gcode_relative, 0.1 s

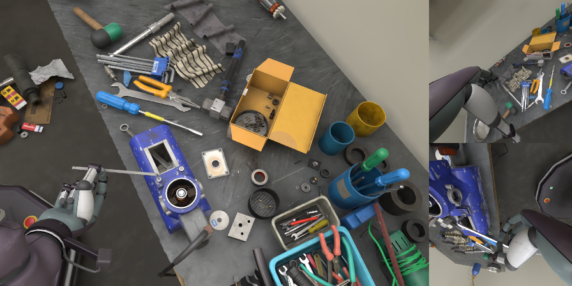R 570 -135 142, 63 77 -9, -14 0 -99, 0, tips 17 38 121, 19 52 123, 7 38 65, -9 37 58, -23 36 52. L 611 174 333, 0 0 -100, -100 0 0, 114, tips 15 24 137, 21 -109 141, 4 -109 140, -13 -110 136, -28 -111 118. Camera 622 -391 690, 26 33 -91, 87 -49 7

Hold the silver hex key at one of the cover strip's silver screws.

T1 G91 G1 X-0.1 Y-0.4 Z-0.4
